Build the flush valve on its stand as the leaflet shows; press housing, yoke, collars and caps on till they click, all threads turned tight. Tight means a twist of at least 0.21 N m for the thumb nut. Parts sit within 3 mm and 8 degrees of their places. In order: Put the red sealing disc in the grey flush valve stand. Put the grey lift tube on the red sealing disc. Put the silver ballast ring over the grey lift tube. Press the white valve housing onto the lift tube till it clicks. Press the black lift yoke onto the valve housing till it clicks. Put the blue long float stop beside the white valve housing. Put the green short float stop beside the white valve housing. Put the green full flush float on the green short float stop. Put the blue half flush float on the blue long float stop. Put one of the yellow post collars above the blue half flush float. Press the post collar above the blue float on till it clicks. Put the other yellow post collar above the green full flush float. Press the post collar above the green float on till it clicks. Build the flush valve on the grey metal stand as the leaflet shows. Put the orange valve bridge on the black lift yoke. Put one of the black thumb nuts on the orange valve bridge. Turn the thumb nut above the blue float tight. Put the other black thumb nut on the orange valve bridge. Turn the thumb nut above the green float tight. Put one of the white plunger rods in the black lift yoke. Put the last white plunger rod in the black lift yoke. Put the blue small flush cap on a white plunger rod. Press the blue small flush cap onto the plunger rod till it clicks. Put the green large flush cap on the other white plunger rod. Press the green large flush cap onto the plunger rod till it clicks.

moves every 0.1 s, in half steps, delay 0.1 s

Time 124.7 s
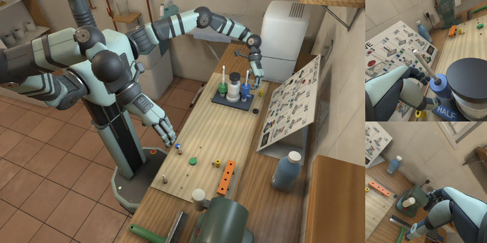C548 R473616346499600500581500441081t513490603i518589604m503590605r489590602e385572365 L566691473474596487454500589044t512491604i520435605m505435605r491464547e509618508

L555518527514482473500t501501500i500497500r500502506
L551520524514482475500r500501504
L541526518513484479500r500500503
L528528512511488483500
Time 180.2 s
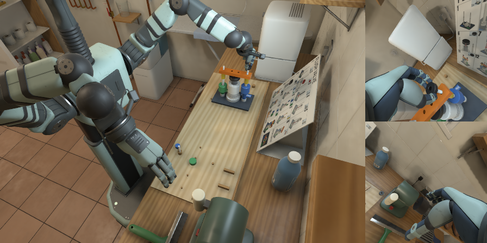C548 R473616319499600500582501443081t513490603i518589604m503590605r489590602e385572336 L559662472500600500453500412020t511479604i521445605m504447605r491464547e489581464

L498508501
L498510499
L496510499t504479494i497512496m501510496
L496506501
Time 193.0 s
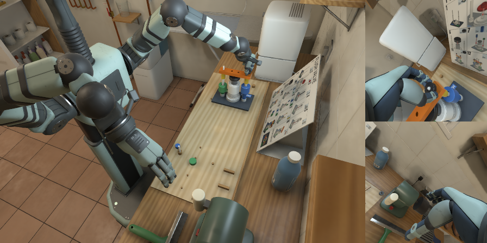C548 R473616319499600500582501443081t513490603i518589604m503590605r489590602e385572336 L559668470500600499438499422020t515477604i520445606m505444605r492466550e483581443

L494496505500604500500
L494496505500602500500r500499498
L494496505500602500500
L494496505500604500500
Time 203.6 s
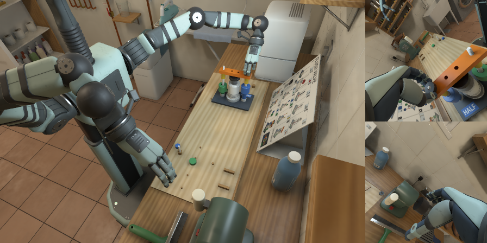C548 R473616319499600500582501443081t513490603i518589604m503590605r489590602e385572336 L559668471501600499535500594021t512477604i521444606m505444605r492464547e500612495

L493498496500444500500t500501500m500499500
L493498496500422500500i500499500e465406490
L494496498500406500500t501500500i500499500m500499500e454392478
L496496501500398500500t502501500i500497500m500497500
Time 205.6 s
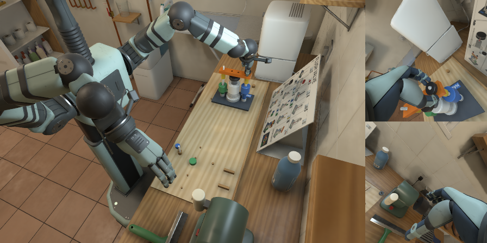C548 R473616319499600500582501443081t513490603i518589604m503590605r489590602e385572336 L559668470500600500486500401034t512484605i520437606m505437605r492466555e491589444

L497498503500466500500
L497498503500466500500
L498498501500466500500
L498500499500468500500
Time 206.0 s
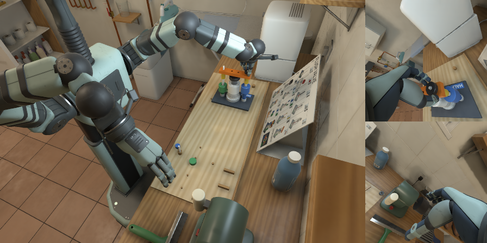C548 R473616319499600500582500443081t513490603i518589604m503590605r489590602e385572336 L559668471500600500510500400034t512484605i520437606m505437605r492466555e494595442

L498500501500468500500
L498498501500466500500
L497498503500466500500
L498500501498466499500
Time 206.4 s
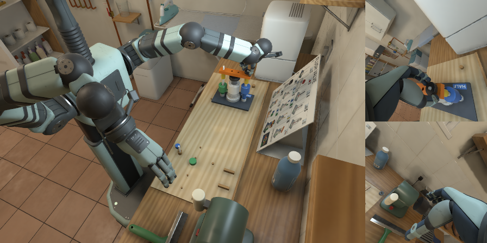C548 R473616319499600500582501443081t513490603i518589604m503590605r489590602e385572336 L559668471500600501534500406034t512484605i520437606m505437605r492466555e497603441

L496500501498464499500
L496500501500442500500
L498500501500420500500e537574553
L497500503500438500500
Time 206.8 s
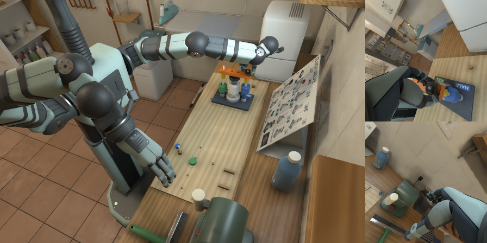C548 R473616319499600500582500443081t513490603i518589604m503590605r489590602e385572336 L559668471501600500562500421034t512484605i520437606m505437605r492466555e502614443

L494496505500472500500
hold
hold
hold
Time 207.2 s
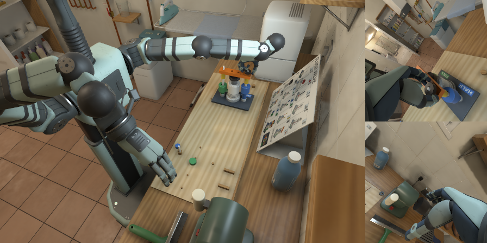C548 R473616320499600500582500443081t513490603i518589604m503590605r489590602e385572336 L559668472500600501581500442034t512484605i520437606m505437605r492466555e505620449

hold
L497500503t500497500i500504500m500503500
L499500504498500501500t500494500i500506500m500505500e503498505
Li500506500m500505500e503500505
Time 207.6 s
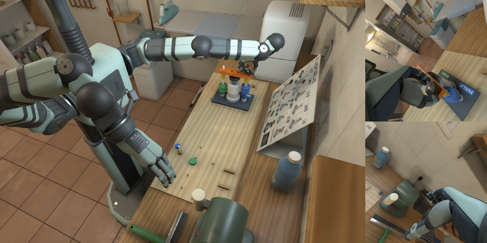C548 R473616319499600500582501443081t513490603i518589604m503590605r489590602e385572336 L559668471500600501581500442031t513483605i520439606m505438605r492466555e505619450

L496498501500502500500t500495500i500506500m500505500
L494498500500506500500t500500499i500506500m500505500
L494498500500512500500t500498499i500502499m500501499
L494498498500534500500t501488497i499505498m500504498r500500499
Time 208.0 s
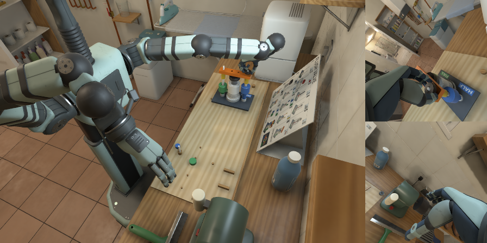C548 R473616319499600500582500443081t513490603i518589604m503590605r489590602e385572336 L560668472500600500580500440024t513480605i520444606m505443606r492466555e505619449

L496498499501558498500t502478494i499509497m500507497r500500497
L494498498501580498500t502473491i498512496m500511496
L494496500500596500500
L493496502500602500500t501475491i498513496r500500498
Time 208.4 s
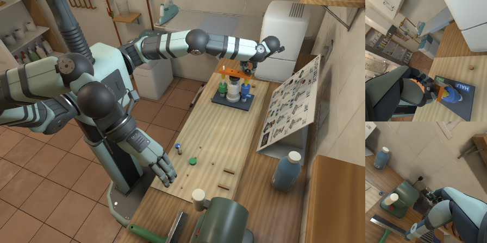C548 R473616319499600500582501443081t513490603i518589604m503590605r489590602e385572336 L560668471500600500552500415021t514478604i520445605m505443605r492466553e500607442

L493496502500604500500m499511496r500500498
L493496502501602498500r500500498
L495496503501602498500e452432515
L494496505500602500500t499475491r500500498
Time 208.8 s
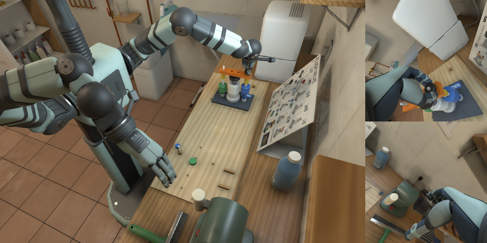C548 R473616319499600500582501443081t513490603i518589604m503590605r489590602e385572336 L560668471500600499479499402020t515478604i520445605m505444605r492466551e489587442

L494496505500604500500
L494496505498602499500
L494496505498602499500r500499498
L496498507500602500500
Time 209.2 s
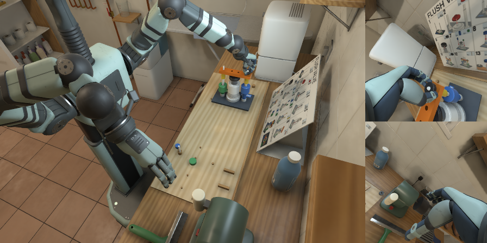C548 R473616319499600500582501443081t513490603i518589604m503590605r489590602e385572336 L559668470500600499418499443020t515477604i520445606m505444605r492466549e481576450

L496498505501602498500
L496496505498604499500t498476491r500499499
L498496506498604499500
L498498506498604499500
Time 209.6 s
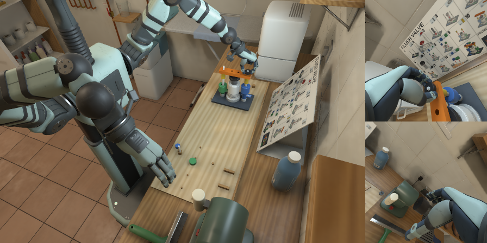C548 R473616319499600500582501443081t513490603i518589604m503590605r489590602e385572336 L559668470500600499401500514020t514477604i520445606m505443605r492465547e481574468

L498496506500604500500
L499496504500604500500
L499498502498604499500
L499498502499598498500
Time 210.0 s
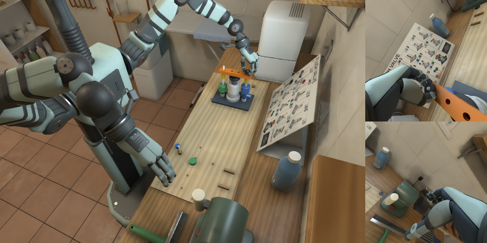C548 R473616319499600500582500443081t513490603i518589604m503590605r489590602e385572336 L559668470499600499438501578020t513477604i520445605m505443605r492465547e488583484

L500498500501596498500
L500498500502586499500
L501498502501576498500e531600528
L501498504501570498500e522574509
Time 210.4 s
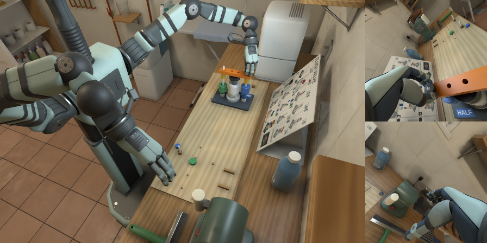C548 R473616320499600500582500443081t513490603i518589604m503590605r489590602e386572336 L559669470500600499501501600020t513478605i520446605m505444605r492465547e498603494

L499496504500548500500
hold
L499498502500504500500
hold
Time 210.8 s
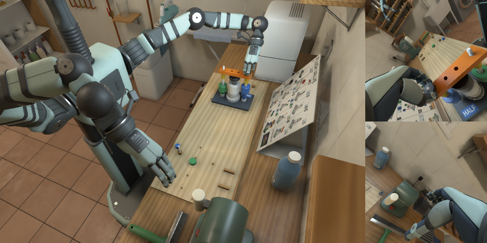C548 R473616319499600500582501443081t513490603i518589604m503590605r489590602e386572336 L559669471500600499535501594020t514478605i520446605m505444605r492465547e501613495

Lt498475490r500499500
Lt498478493i499510497m500509497
L499496502500498500500t499491498i499504499m500504499
L498496501500494500500t500501500i499500500m500501500r500501500
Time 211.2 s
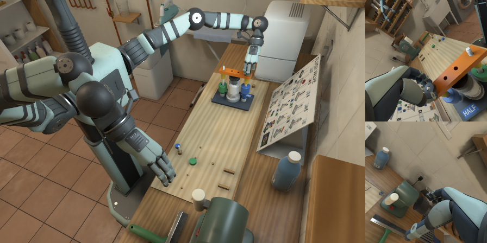C548 R473616319499600500582500443081t513490603i518589604m503590605r489590602e386572336 L559669471500600499535501594021t513478604i520445605m505444605r492464547e501613495

L498498499502474501500i499500500m500500499r500501500
L498498499502448501500t500501500i500499500m500499500
L496498499500426500500e467412499
L496498501500414500500t500501500i500498500m500497500
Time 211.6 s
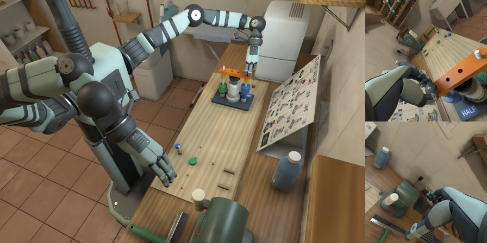C548 R473616319499600500582501443081t513490603i518589604m503590605r489590602e386572336 L559669470500600499517501599025t514481605i520444606m505443605r492465547e499608496

L494496505502404501500t500504500i500494500m500494500r500501502
L494496505502398501500m500495500r500501504
L495498503500396500500t500503499m500497500r500500505
L498500501500396500500t500500499r500501505
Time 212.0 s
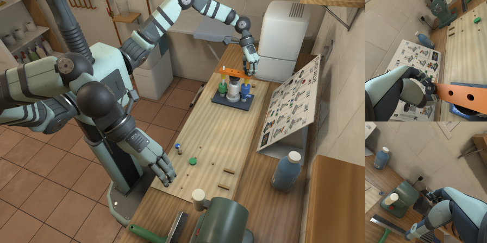C548 R473616319499600500582501443081t513490603i518589604m503590605r489590602e385572336 L559668470499600499451501587033t513484605i520439606m505438605r492466549e489586491

L499498502500396500500t500499500r500501505
L498498501502396499500e474458434
L496498499502396499500r500500502
L497498497502396501500
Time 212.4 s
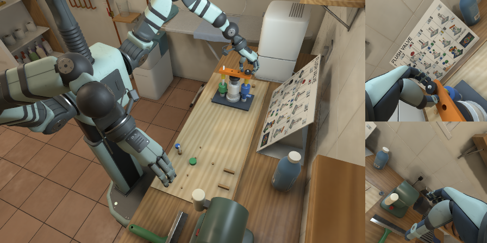C548 R473616319499600500582501443081t513490603i518589604m503590605r489590602e386572336 L559668471500600498402500520034t513484605i520437606m505438605r492467555e481573475

L499498498500398500500
L499498498500398500500
L498498499500396500500
L498500499500396500500
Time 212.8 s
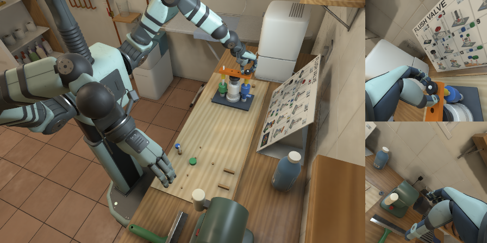C548 R473616319499600500582501443081t513490603i518589604m503590605r489590602e385572336 L559668471500600498414499449034t513484605i520437606m505438605r492466555e482575457

L498500499500394500500
L498500499500396500500
L498500499500414500500
L498500499500442500500
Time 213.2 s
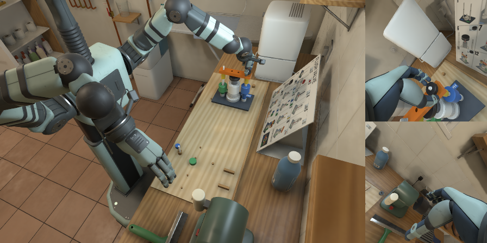C548 R473616319499600500582500443081t513490603i518589604m503590605r489590602e385572336 L559668471500600499465499406034t513484605i520437606m505438605r492466555e488583448

L498500501500462500500
L495498503500466500500
L495498503499466502500
L498498501499466502500
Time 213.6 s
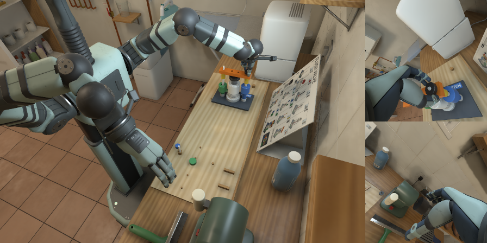C548 R473616319499600500582500443081t513490603i518589604m503590605r489590602e385572336 L559668471501600499501499400034t513484605i520437606m505438605r492466555e493592444

L500500500500466500500
L500500500500466500500
L498500501500466500500
L496498501500466500500
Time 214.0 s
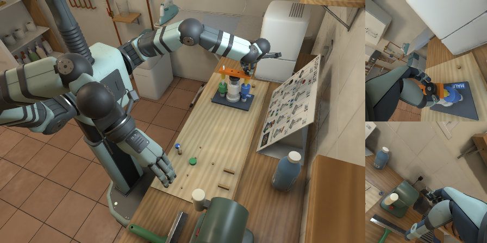C548 R473616319499600500582501443081t513490603i518589604m503590605r489590602e385572336 L560668471500600499526499403034t513484605i520437606m505438605r492466555e497601442

L495498503500466500500
L496498501500466500500
L498500501500450500500
L498502499498424499500e534572548
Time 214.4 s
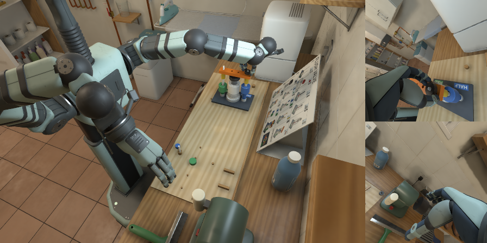C548 R473616319499600500582500443081t513490603i518589604m503590605r489590602e385572336 L559668471500600500549500413034t513484605i520437606m505438605r492466555e500610441

L495502503499430502500e529554557
L494496507501462502500
hold
hold
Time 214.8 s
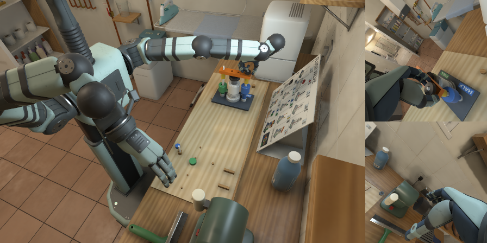C548 R473616320499600500582501443081t513490603i518589604m503590605r489590602e385572336 L560668472499600501581501441034t513484605i520437606m505438605r492466555e505620450

hold
hold
L496500501t499498500i500504500m500502500
L494500500t499494500i500507500m500505500e498492499
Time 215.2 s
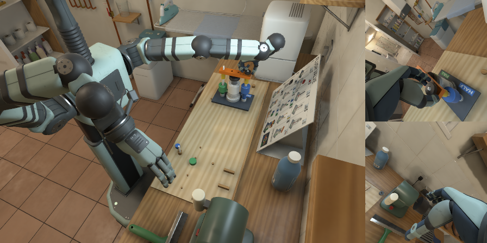C548 R473616319499600500582500443081t513490603i518589604m503590605r489590602e385572336 L560668471500600500581501441034t513484605i520437606m505438605r492466555e505620450

L494500500499500498500e498492499
L494498498t500494500i500507500m500505500
L494498498500504500500t500499500i500502499m500505500
L494498498500512500500m500503500
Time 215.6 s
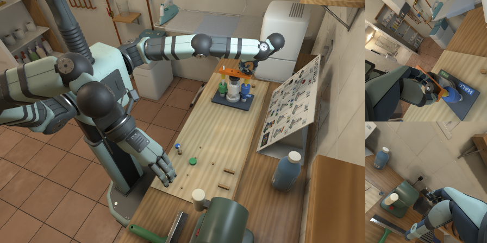C548 R473616319499600500582500443081t513490603i518589604m503590605r489590602e385572336 L559668471501600500581499441025t512480605i520443606m505442605r492466555e505618449

L496498499500534500500t501489497i499508498m500504498r500500499
L496498499500558500500t502479494i498512497m500507497r500500497
L496498499501580498500t502474491i498515496m500510496
L496496501501594498500t502474491i498516495m500511496
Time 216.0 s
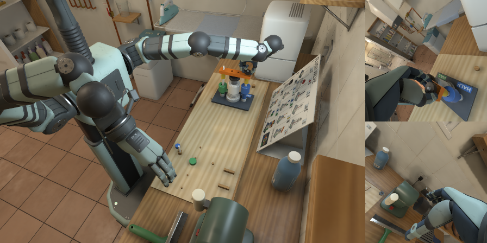C548 R473616319499600500582501443081t513490603i518589604m503590605r489590602e385572336 L559668471500600499565500424022t513479605i520444606m505444605r492466554e502612444

L496496501501602498500r500500498
L495496503501606498500r500500498e443406496
L496496501501606498500r500500498
L496496501501604498500
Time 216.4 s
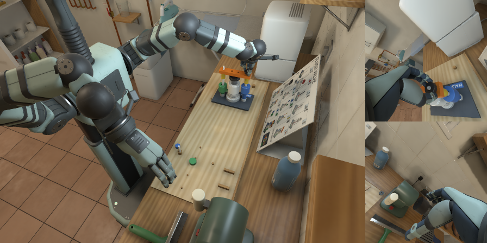C548 R473616319499600500582501443081t513490603i518589604m503590605r489590602e385572336 L559669471500600499499499400021t512478605i521445606m505445605r492466551e491591441

L498496501500604500500r500500498
L496496501500604500500
L496496501501604498500
L496496501501604498500r500499498
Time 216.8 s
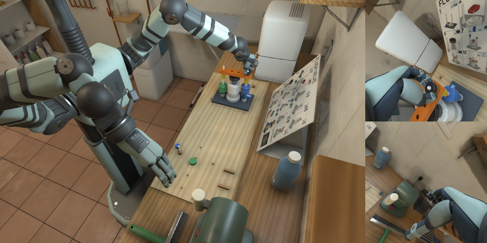C548 R473616319499600500582501443081t513490603i518589604m503590605r489590602e385572336 L559669470500600499431499428021t512478605i521444606m505444605r492466549e482579446

L496496501500602500500
L496496501498604499500
L496496501498604499500
L496496501498604499500t504475490r500499499
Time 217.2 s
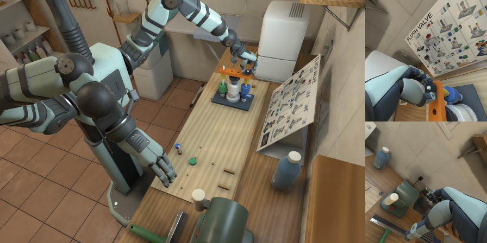C548 R473616319499600500582501443081t513490603i518589604m503590605r489590602e385572336 L559669470500600499400500495021t512477604i521444606m505444605r492465548e481573462

L496496499500604500500
L496496499501604498500
L494496498499604498500
L494496498498602499500
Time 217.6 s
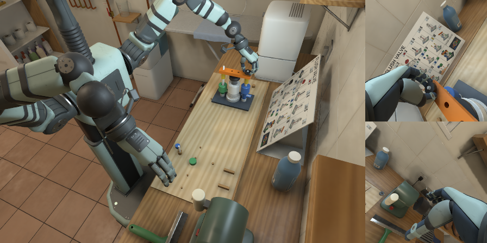C548 R473616320499600500582500443081t513490603i518589604m503590605r489590602e385572336 L559669470500600499430501572021t512478604i521444606m505444605r492464547e489583483

L495498496500600500500
L495498496500592500500
L494498498500582500500
L496498501501572498500t505474491r500499500e527594529
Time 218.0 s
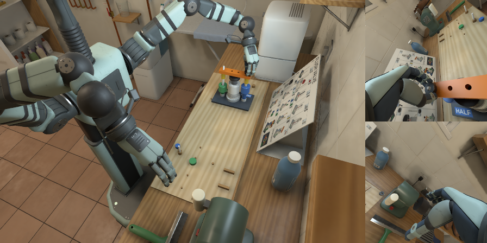C548 R473616320499600500582500443081t513490603i518589604m503590605r489590602e385572336 L559669470500600499487501599021t511479604i521445606m505445605r492464547e496598492

L496498501501566498500e519566508
L494496500500548500500
L494496500499522502500
hold
